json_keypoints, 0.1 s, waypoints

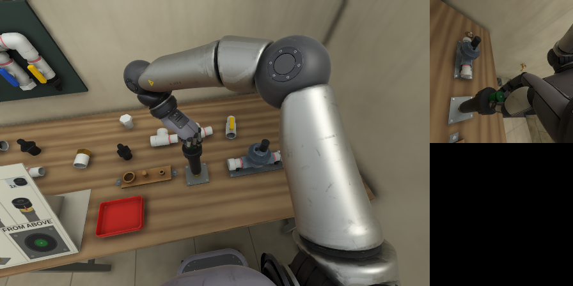R 420 6 201, 1 0 -100, -68 -73 -1, 9, tips 13 25 104, 13 54 105, 6 38 53, -8 36 47. Base. Head -9 55. Camera 122 -12 623, 56 -9 -82, -16 -99 0
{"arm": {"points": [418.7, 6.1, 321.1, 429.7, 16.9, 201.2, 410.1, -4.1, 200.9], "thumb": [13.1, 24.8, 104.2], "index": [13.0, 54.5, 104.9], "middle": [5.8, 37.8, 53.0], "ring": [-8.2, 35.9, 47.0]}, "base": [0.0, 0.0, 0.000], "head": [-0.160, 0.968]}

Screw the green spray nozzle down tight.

{"arm": {"points": [419.2, 6.4, 320.8, 429.4, 4.3, 200.9, 409.9, 8.8, 200.8], "thumb": [15.3, 43.8, 97.6], "index": [15.6, 37.3, 98.8], "middle": [5.7, 36.8, 54.5], "ring": [-8.1, 34.5, 48.1]}, "base": [-0.4, 0.0, 0.000], "head": [-0.156, 0.960]}
